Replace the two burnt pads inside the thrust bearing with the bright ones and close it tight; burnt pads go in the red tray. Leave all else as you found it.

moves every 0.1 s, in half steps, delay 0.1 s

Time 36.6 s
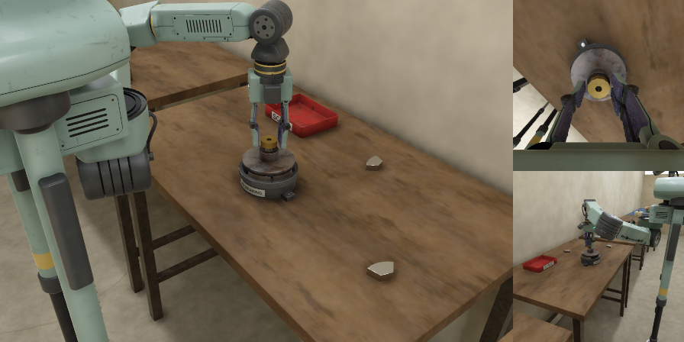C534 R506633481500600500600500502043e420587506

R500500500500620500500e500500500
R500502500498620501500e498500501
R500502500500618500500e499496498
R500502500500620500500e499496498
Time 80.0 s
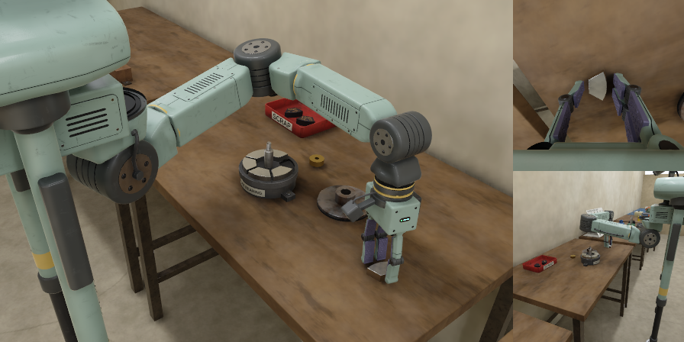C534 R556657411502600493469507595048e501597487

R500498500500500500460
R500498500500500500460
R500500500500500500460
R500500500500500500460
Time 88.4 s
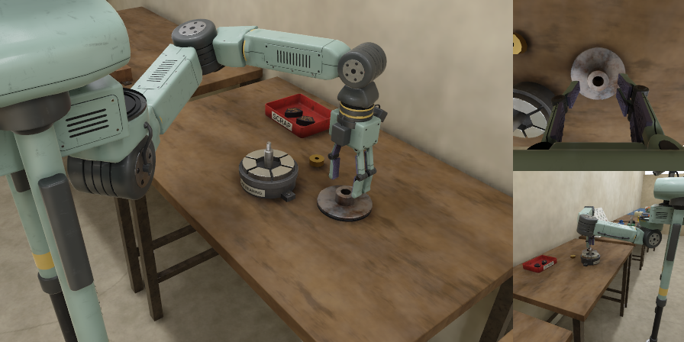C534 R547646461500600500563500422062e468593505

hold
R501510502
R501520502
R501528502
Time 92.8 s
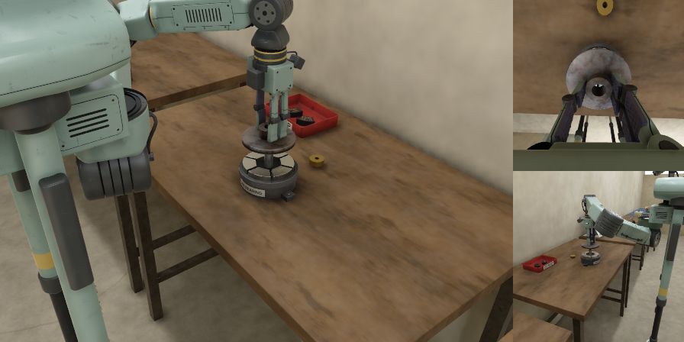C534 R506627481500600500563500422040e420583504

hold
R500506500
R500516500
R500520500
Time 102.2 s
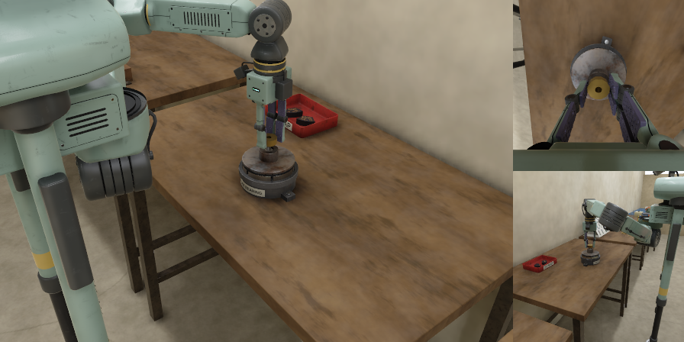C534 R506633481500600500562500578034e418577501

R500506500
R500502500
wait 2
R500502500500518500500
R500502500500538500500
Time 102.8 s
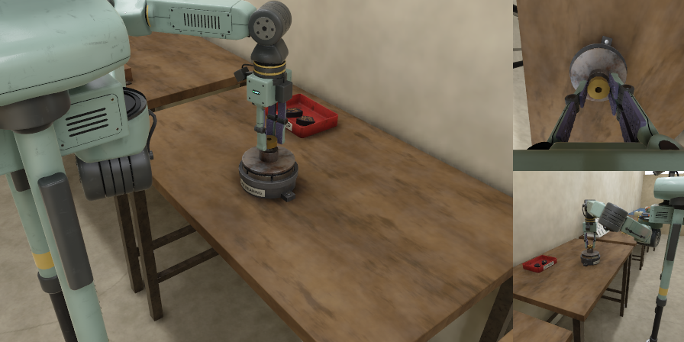C534 R506634481500600500562500578034e418577502

R500502500500548500500
R500502500500552500500
R500502500500562500500e508534514
R500502500500576500500
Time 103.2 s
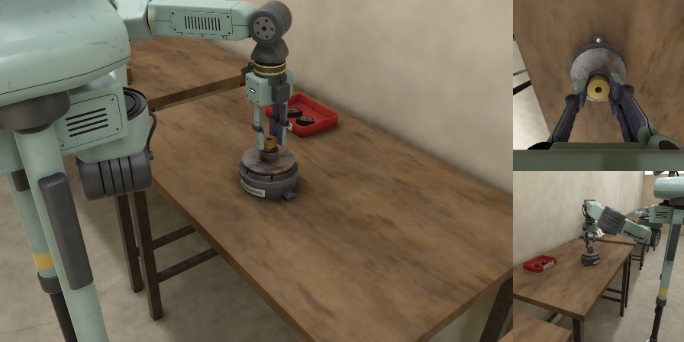C534 R506634481500600500583500556034e419581503

R500502500500596500500
R500502500502610499500e509524508
R500502500502618499500e508520506
R500502500502620499500e500502500
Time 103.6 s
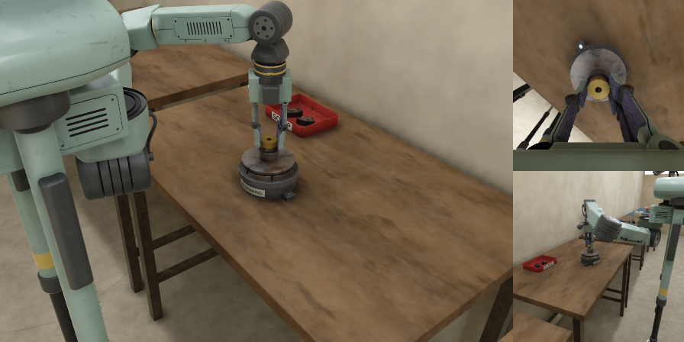C534 R506634481500600500600500494034e421588506

R500502500501618502500e502500501
R500502500501620502500e498492499
R500502500500618500500e499496498
R500502500500616500500e500500500
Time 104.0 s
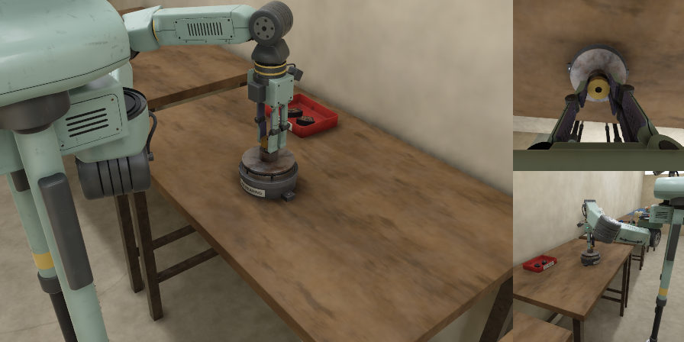C534 R506634481500600500559500420034e421589506

R500502500502620501500e501502502
R500502500502616499500e502504501
R498502501502618499500e495496497
R498502501502618499500e500504500
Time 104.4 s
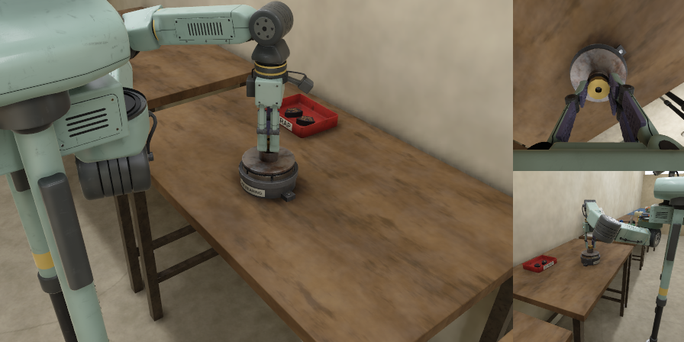C534 R506634481500600500478500402034e421589506

R498502501502618501500e500500500
R498502501502618501500e502504501
R498502501502618499500e497494497
R498502501500616500500e498498499
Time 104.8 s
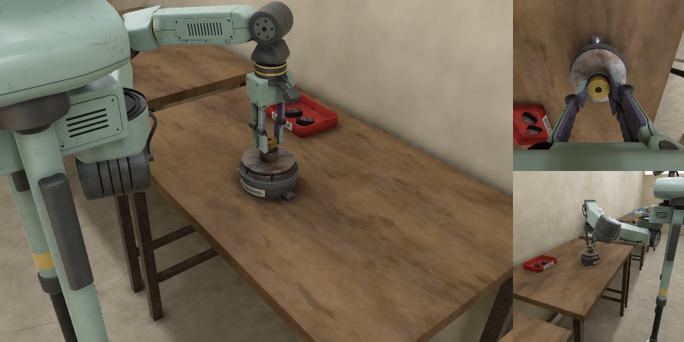C534 R506634481500600500411500454034e421589506

R498502501500616500500e496498499
R498502501500616500500e501506502
R499502502502616499500e498504501
R499502502502616499500e501498498
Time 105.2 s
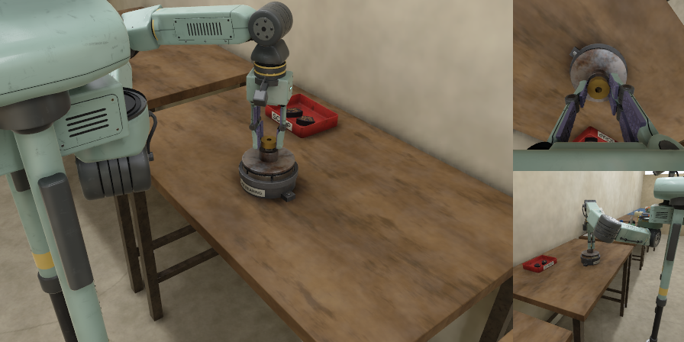C534 R506634481500600500407500537034e421589506

R501502502500618500500e500502500
R501502502501614502500
R501502502502604501500
R501502502502584499500
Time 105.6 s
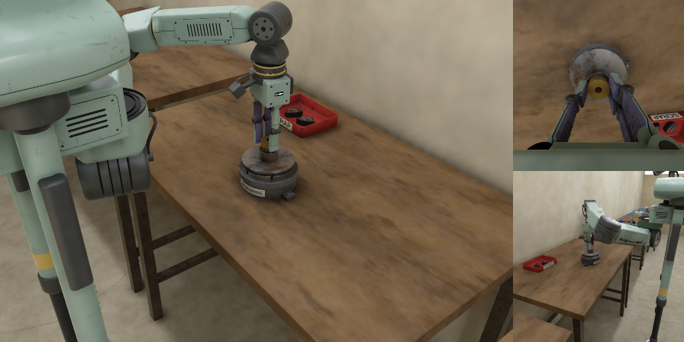C534 R506634481500600500466500594034e421591507

R500502500502550499500
hold
hold
hold
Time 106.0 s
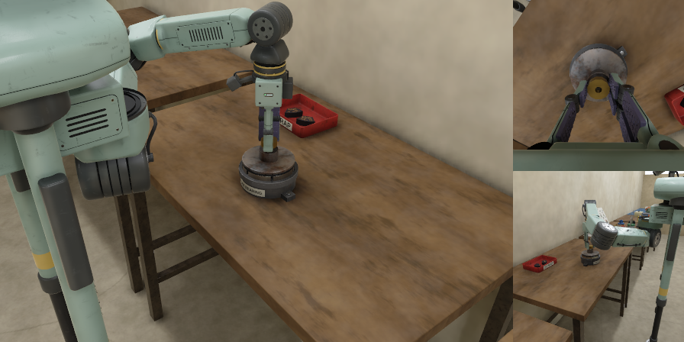C534 R506634481500600500505500600034e423596508

R500502500500500500510
R500502500500500500509
hold
hold
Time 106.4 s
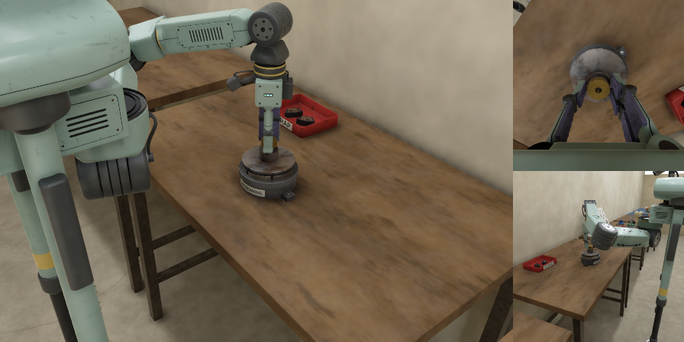C534 R506634481500600500506500600043e423597508

R500500500500482500500
R500500500500450500500e491472492
R500500500500420500500
R500498500500398500500
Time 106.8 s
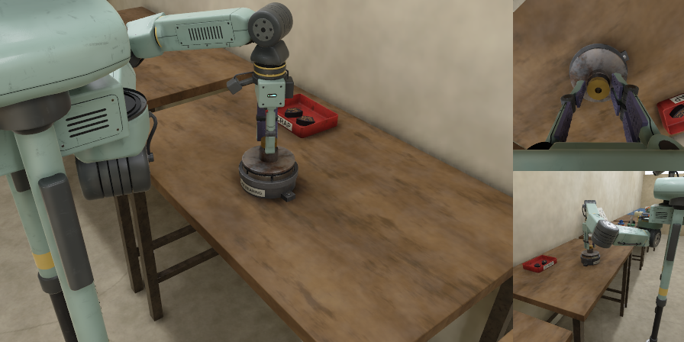C534 R506634481500600500482500598043e422594508

R500498500500386500500
R500500500500384500500e485446479
R500500500500384500500
R500500500499384498500e492474488
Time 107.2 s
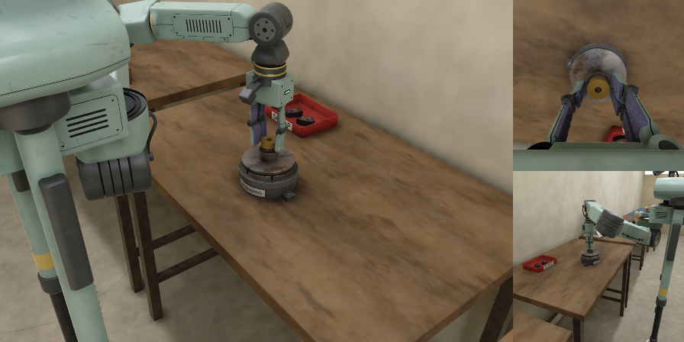C534 R506634481500600500415499553043e420584504

R501498502499382498500e494490495
R500500500499382498500e498502501
R500500500500384500500e498500501
R500500500500384500500e500500500
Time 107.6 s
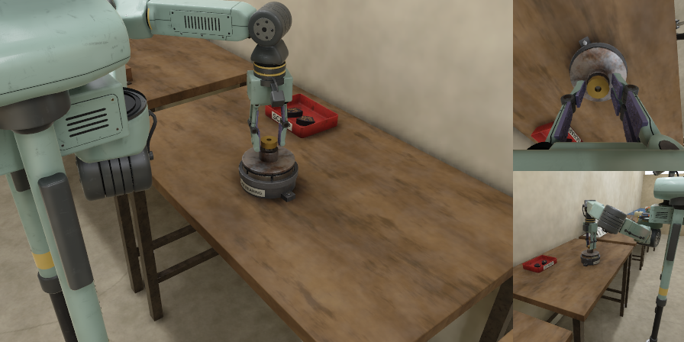C534 R506634481500600500405500470043e418580502

R500500500500384500500e501506504
R500500500500384500500e501504502
R500500500500382500500e500500500
R500500500500380500500e500500500
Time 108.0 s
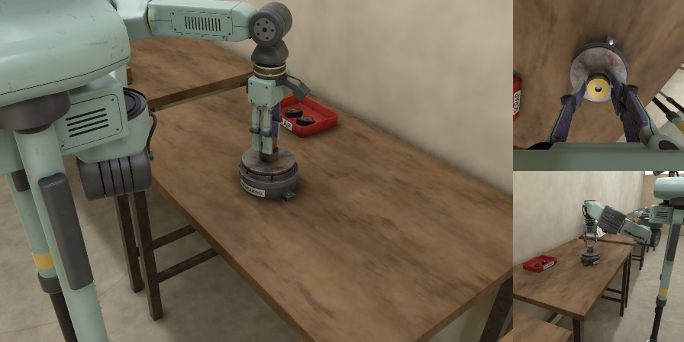C534 R506634481500600500460500408043e419580503

R500498500499382498500e497494497
R500500500499382498500e498502501
R500500500500384500500e500498500
R500500500500382500500e502500499
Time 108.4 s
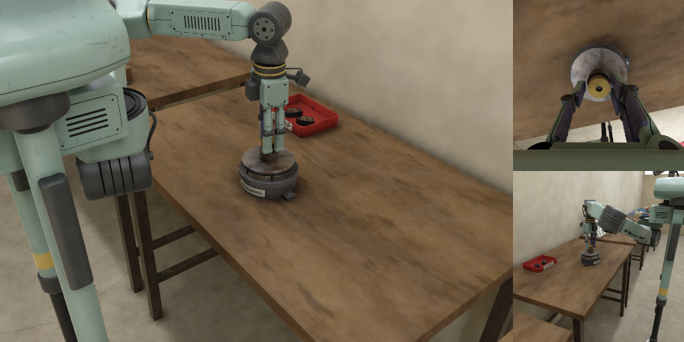C534 R506634481500600500543500410043e418580502

R500500500500382500500e500500500
R500500500500384500500e500498500
R500500500500382500500e501502502
R500500500499382498500e500504500
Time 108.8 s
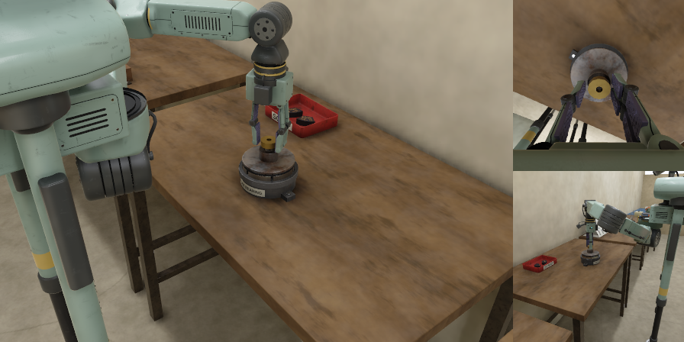C534 R506634481500600501597500475043e419579502

R500500500499384498500e496500499
R500498500500380500500e497478490
R500500500498390501500e501490496
R500500500500404500500e499492496
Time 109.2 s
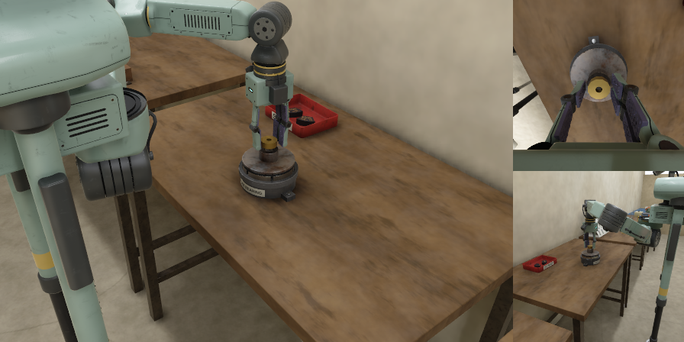C534 R506634481500600501583500556043e418578502

R500500500500434500460
R500500500500468500460
R500500500500492500460
R500500500500500500461
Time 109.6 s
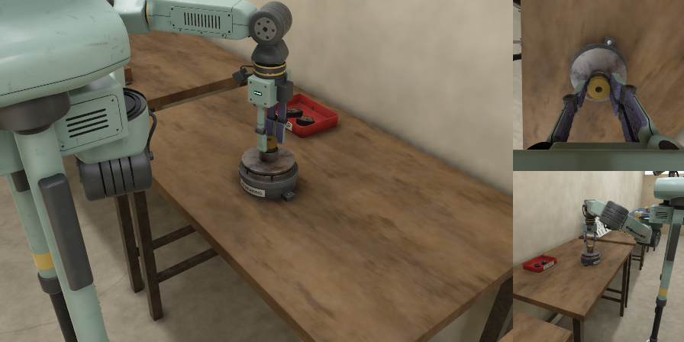C534 R506634481500600500555500584035e418576501

hold
hold
hold
hold
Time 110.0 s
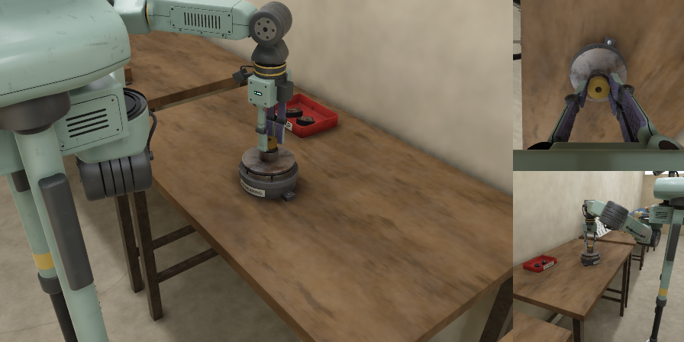C534 R506634481500600500555500584034e418576501

R500500500500518500500
R500500500500550500500
R500500500500580500500
R500500500500602500500e509554524
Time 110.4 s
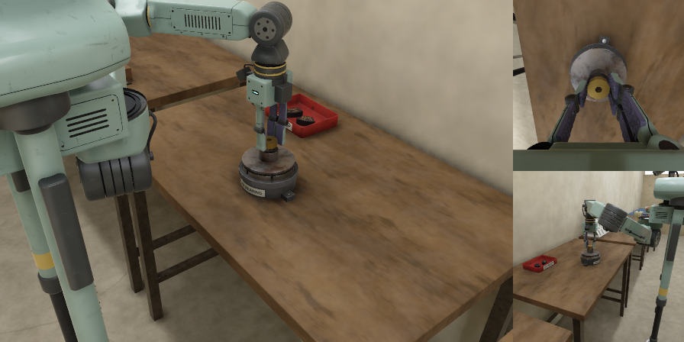C534 R506634481500600500574500568034e418578502

R500500500500614500500
R498500501500618500500e511542516
R498500501500620500500e504518505
R498500499500622500500e498500499
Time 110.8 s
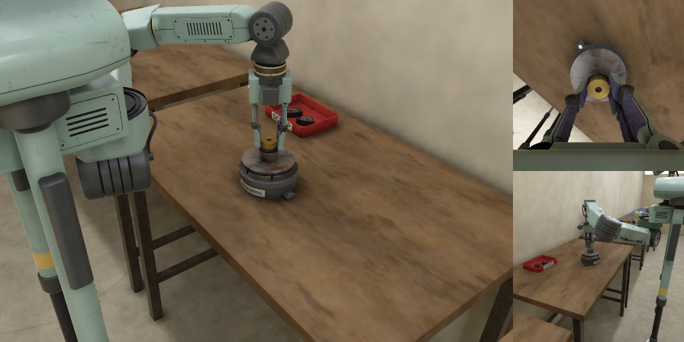C534 R506634481500600500600500491034e421588506

R498500499500620500500e500504500
R498500499501620502500e502502501
R498500501501620502500e503506503
R498500501500620500500e498496499
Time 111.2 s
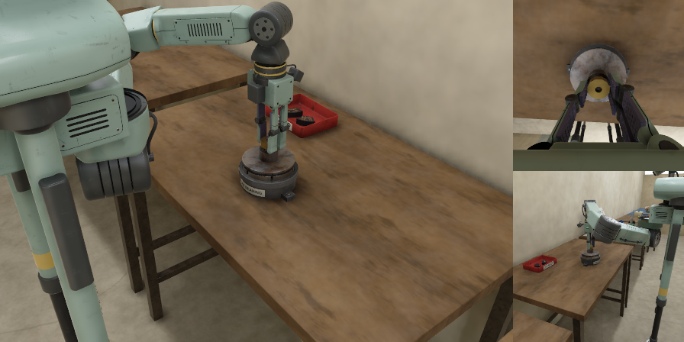C534 R506634481500600500557500418034e421589506

R496500501501620502500e498496499
R496500501502618501500e495492497
R496500501502622501500e497492497
R498500501502620501500e500498500
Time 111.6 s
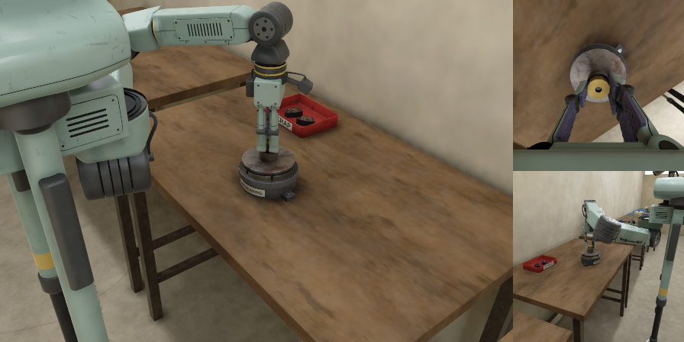C534 R506634481500600500473500404034e421589506

R498500501502618501500e500498500
R499500502502618499500e498502501
R497500503502620499500e497494497
R499500502502622499500e500502500
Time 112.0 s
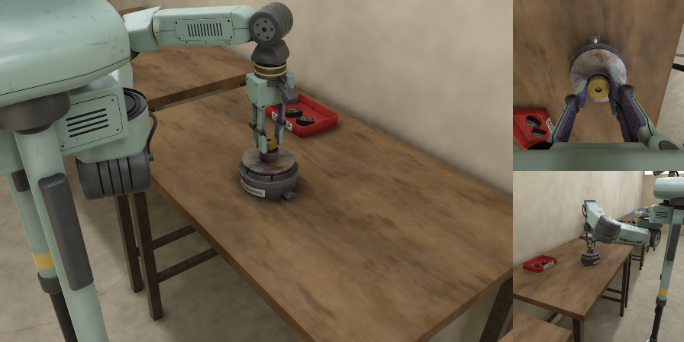C534 R506634481500600500408500460034e421590506

R499500502502618499500e495494497
R499500502502620499500e495494497
R499500502502618499500e498498499
R499500502502620499500e500502500
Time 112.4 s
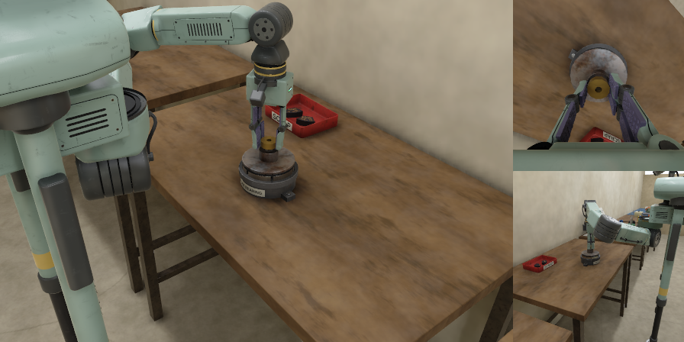C534 R506634481500600500411500545034e421589506

R499500502502618499500e500502500
R499500502500620500500
R501500502500610500500
R500500500502596499500e509534510
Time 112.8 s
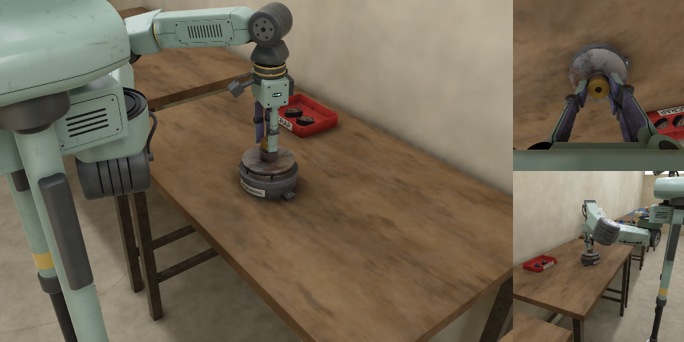C534 R506634481500600500477500597034e421592507

R500500500502566499500
R500500500500532500500
hold
hold
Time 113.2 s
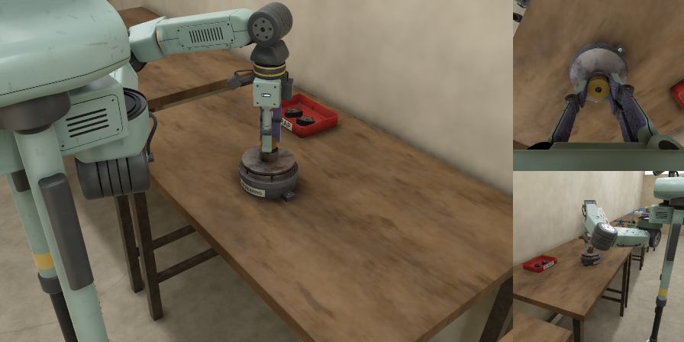C534 R506634481500600500517500599034e423597509

R500500500500500500510
R500500500500500500509
hold
hold
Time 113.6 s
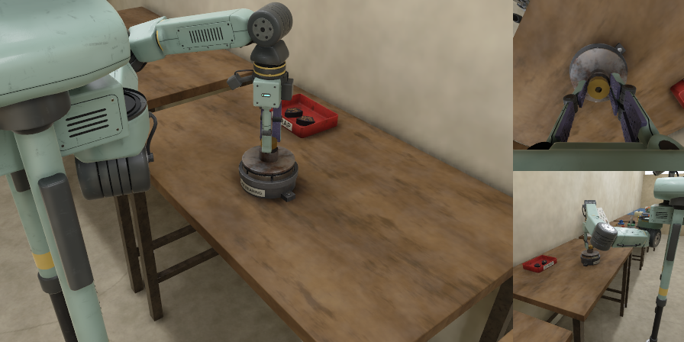C534 R506634481500600500517500599041e423597509

R500500500500494500500
R500500500500466500500
R500500500500436500500
R500500500500408500500
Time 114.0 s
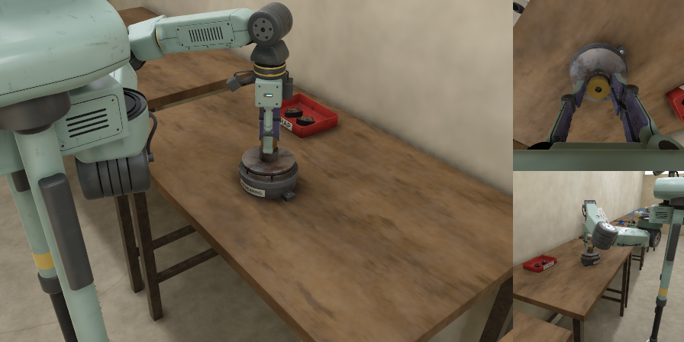C534 R506634481500600500500500600043e423596508

R500500500500394500500
R500498500500384500500e484444482
R498498501500384500500
R500500500500380500500
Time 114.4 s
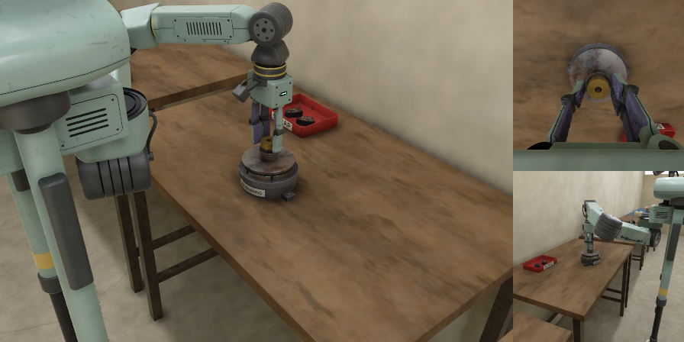C534 R506634481500600500429500571043e420587506

R500502500499384498500e492474488
R500500500499384498500e493486492
R500498500499384498500e498500499
R500498500500384500500e502512506
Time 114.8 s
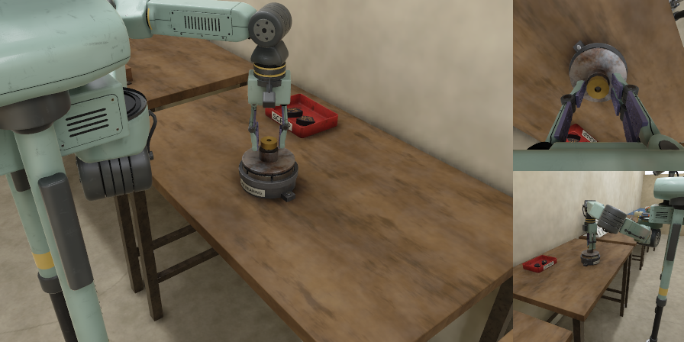C534 R506634481500600500400500493043e418579502

R500500500498382501500e501502502
R500502500500384500500e501502502
R500500500500384500500e499496498
R500500500499384498500e499500498
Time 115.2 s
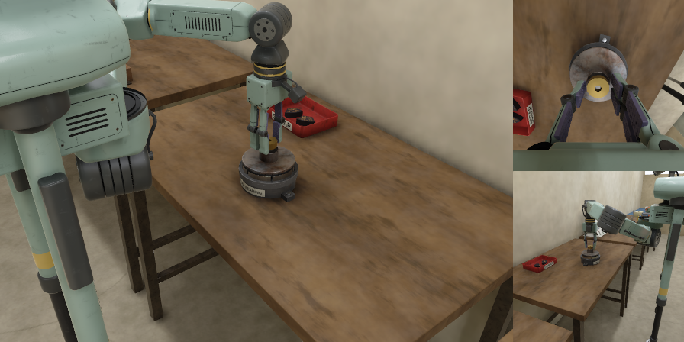C534 R506634481500600500440500420043e419580503

R501500502500382500500e500500500
R500500500500382500500e500498500
R500500500500384500500e501502502
R499500498500382500500e498496499
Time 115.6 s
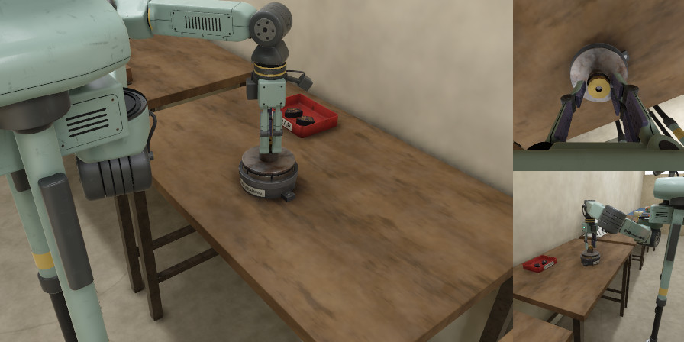C534 R506634481500600500522500402043e419580503

R500500500500380500500e500500500
R500500500500382500500e500500500
R500500500499386498500e498500499
R500500500500384500500e501504502
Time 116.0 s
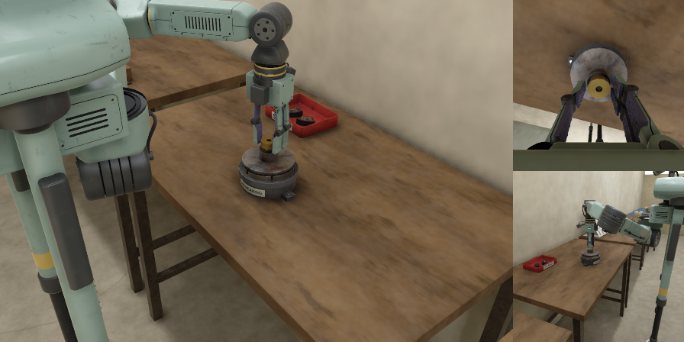C534 R506634481500600500589500454043e419580503

R500500500500384500500e501502502
R500500500500382500500e498500501
R500500500500384500500e495482491
R500500500500400500500e497480490
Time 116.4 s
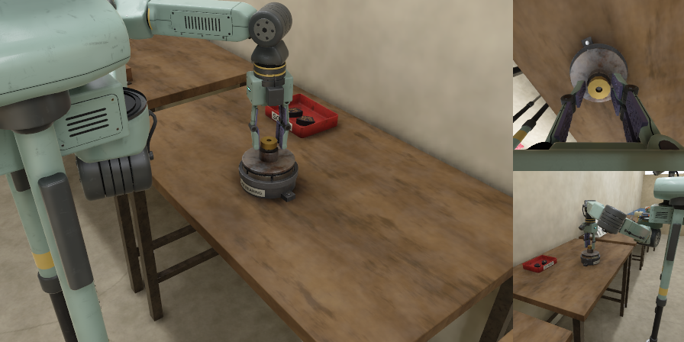C534 R506634481500600500593500537043e419580503

R500500500500420500460e500498500
R500500500500452500460
R500500500500482500460
R500500500500496500464
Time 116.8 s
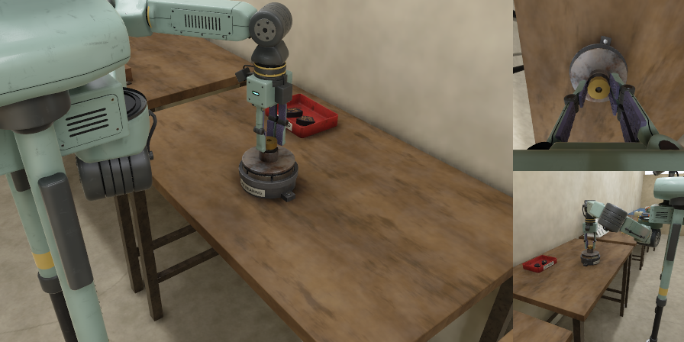C534 R506634481500600500565500576034e418578502

hold
hold
R500500500500506500500
R500500500500534500500
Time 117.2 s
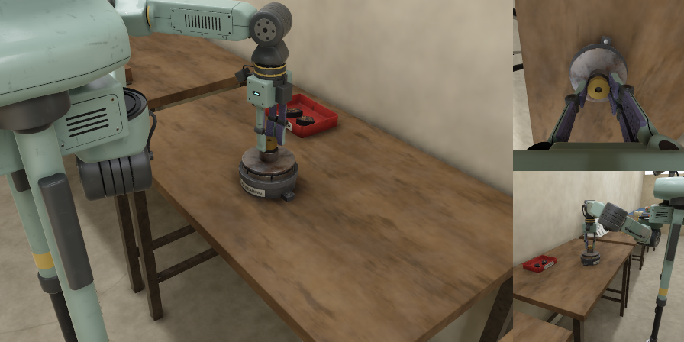C534 R506634481500600500564500576034e418577502

R500500500500566500500e507538517
R500500500500592500500
R500500500500608500500
R499500498500614500500
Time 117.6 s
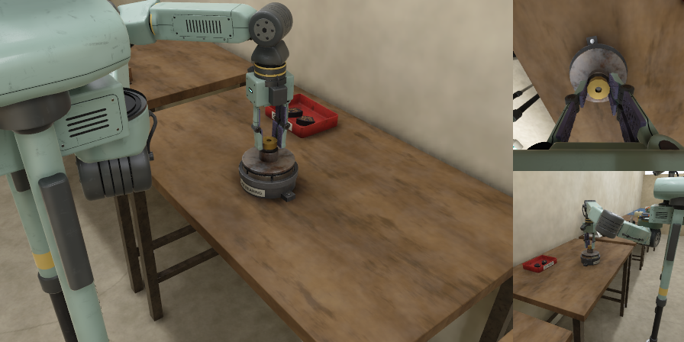C534 R506634481500600500594500534034e420584504

R498500499500616500500e504522507
R498500499500618500500e502502499
R498500499501618502500e498496499
R498500499501618502500e497490497
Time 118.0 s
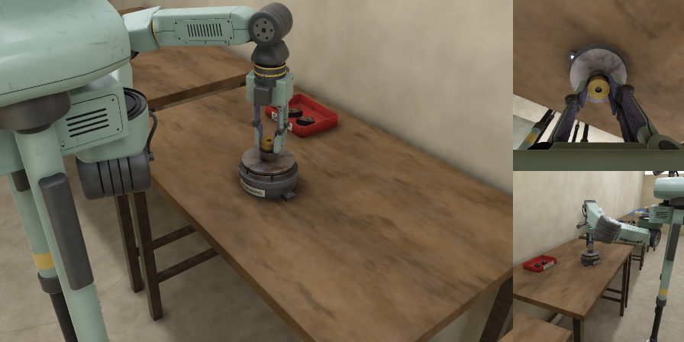C534 R506634481500600500587500451034e421589506

R498500501501616502500e500498500
R498500501501620502500e500498500
R496500501501616502500e501504502
R496500501501620502500e499494498
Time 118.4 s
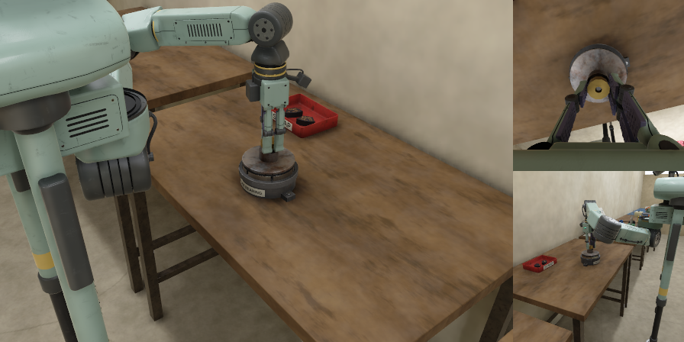C534 R506635481501600500520500402034e421589506

R496500501502620501500e502504501
R496500501502618501500e499494498
R496500501502618501500e499494498
R497500503502618501500e497492497
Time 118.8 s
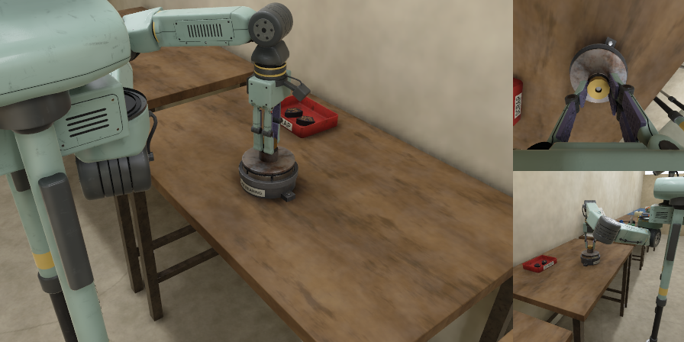C534 R506635481500600500439500421034e421590507

R499500502502620501500e498500501
R499500502502614499500e500502500
R499500502500616500500e498496499
R499500502502616499500e498498499
